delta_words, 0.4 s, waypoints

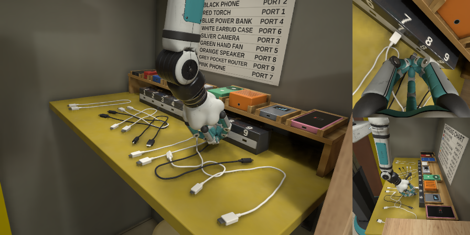R 123 262 614, 47 77 44, 47 20 -86, 8, tips 0 -12 146, 10 -3 145, 7 10 146, -6 10 146, -12 -4 146. Base. Camera 300, 2 34 94, 100 -5 0

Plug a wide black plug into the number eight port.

R right 5 up 3 away 5 tipnear 2 cw 2 close 8t500503498i498501498m498496497r502497498l503502498 B500500500
